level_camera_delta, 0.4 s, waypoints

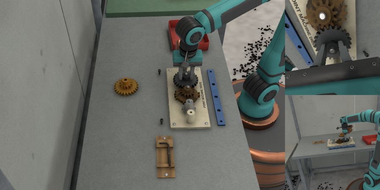R 145 908 945, 0 100 0, -100 0 0, 32. Camera 971, -3 73 68, 100 4 0

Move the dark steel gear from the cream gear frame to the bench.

R500457500500500500468
